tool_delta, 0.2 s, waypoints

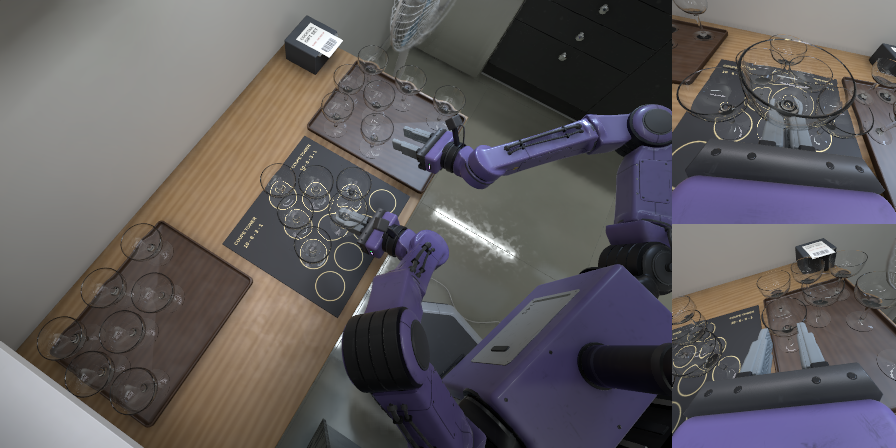R 212 775 485, -70 42 58, 64 1 77, 36. L 66 802 283, -76 42 49, 54 0 84, 10. Base. Camera 910, 6 95 32, 100 -6 0

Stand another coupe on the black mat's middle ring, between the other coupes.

R500500502499500500500 L478499517497500501491 B500500500
